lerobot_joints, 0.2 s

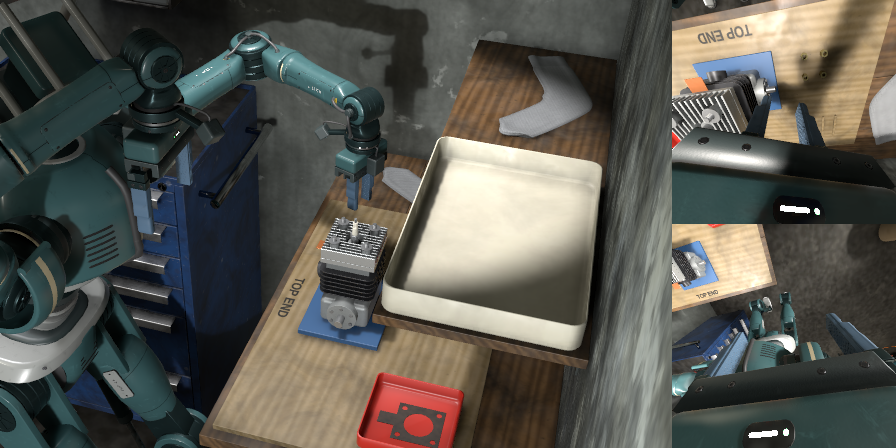R joints 164 32 -117 89 -31 110 -127, 311 -166 527, 0 0 -100, 0 -100 0, 110. L joints 114 68 -111 99 -81 89 8, 448 377 199, 1 -1 -100, 36 93 0, 35. Torso joints 422. Base. Camera 799 -1071 1240, -21 77 -60, 96 29 3
{"right_j1.pos": 163.8, "right_j2.pos": 32.2, "right_j3.pos": -116.9, "right_j4.pos": 88.9, "right_j5.pos": -30.8, "right_j6.pos": 110.1, "right_j7.pos": -127.5, "right_grip.pos": 100, "left_j1.pos": 114.1, "left_j2.pos": 67.9, "left_j3.pos": -111.3, "left_j4.pos": 99.1, "left_j5.pos": -81.0, "left_j6.pos": 89.0, "left_j7.pos": 8.3, "left_grip.pos": 32, "t1.pos": 422.1, "forward.pos": 0.0, "left.pos": 0.0, "turn_left.pos": 0.0}

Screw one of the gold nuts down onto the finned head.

{"right_j1.pos": 163.8, "right_j2.pos": 32.2, "right_j3.pos": -116.9, "right_j4.pos": 88.9, "right_j5.pos": -30.8, "right_j6.pos": 110.1, "right_j7.pos": -127.5, "right_grip.pos": 100, "left_j1.pos": 109.3, "left_j2.pos": 69.9, "left_j3.pos": -112.5, "left_j4.pos": 96.0, "left_j5.pos": -84.1, "left_j6.pos": 84.5, "left_j7.pos": -3.6, "left_grip.pos": 26, "t1.pos": 421.9, "forward.pos": 0.0, "left.pos": -0.1, "turn_left.pos": 0.0}
